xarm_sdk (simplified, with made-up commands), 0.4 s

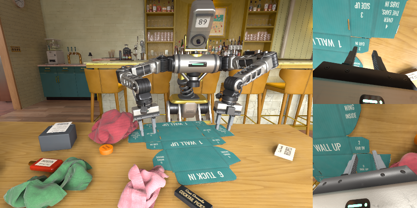R 504 -319 70, -2 10 -99, 21 -97 -10, 44. L 476 35 70, -1 -10 -99, 7 99 -10, 44. Base. Camera 1191 -316 402, -96 5 -28, 5 100 0
right.set_servo_cartesian([503.7, -319.0, 69.8, -174.0, 0.0, 12.4])
right.set_gripper_position(340)
left.set_servo_cartesian([475.7, 34.7, 69.8, -174.0, 0.1, 176.0])
left.set_gripper_position(341)
base.move(0.0, 0.0, 0.0)

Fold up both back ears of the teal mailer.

right.set_servo_cartesian([503.8, -319.6, 21.1, -174.0, -0.1, 12.4])
left.set_servo_cartesian([475.0, 32.8, 20.5, -174.0, 0.0, 176.0])
